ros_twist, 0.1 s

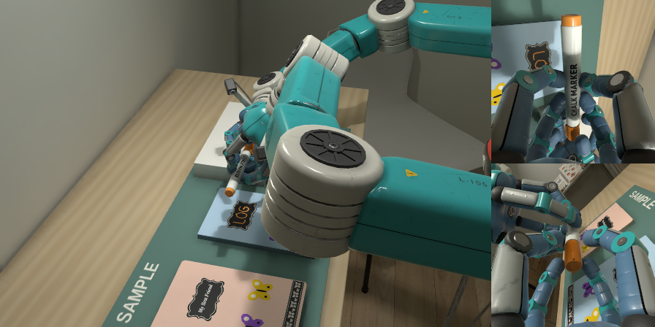R 531 12 134, -8 100 -1, 0 -1 -100, 30, tips 0 -22 123, 22 0 123, 0 21 123, -21 0 123. L 526 72 139, 50 3 -87, 56 75 35, 16, tips 0 14 122, 16 0 121, 0 -16 122, -14 0 122. Camera 297 727 625, 26 -78 -57, -95 -32 0

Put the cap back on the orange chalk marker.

right_twist: {linear: {x: 0.000, y: 0.000, z: 0.000}, angular: {x: 0.00, y: 0.00, z: 0.00}}
right_gripper: {position: 0.019}
right_thumb: {thumb_x: 0.000, thumb_y: 0.020, thumb_z: 0.003}
right_index: {index_x: -0.016, index_y: 0.000, index_z: 0.002}
right_middle: {middle_x: 0.000, middle_y: 0.000, middle_z: 0.000}
right_ring: {ring_x: 0.000, ring_y: 0.000, ring_z: 0.000}
left_twist: {linear: {x: 0.000, y: 0.000, z: 0.000}, angular: {x: 0.00, y: 0.00, z: 0.00}}
left_gripper: {position: 0.001}
left_thumb: {thumb_x: 0.000, thumb_y: 0.011, thumb_z: 0.010}
left_index: {index_x: 0.010, index_y: 0.000, index_z: 0.015}
left_middle: {middle_x: 0.000, middle_y: -0.010, middle_z: 0.020}
left_ring: {ring_x: -0.011, ring_y: 0.000, ring_z: 0.016}
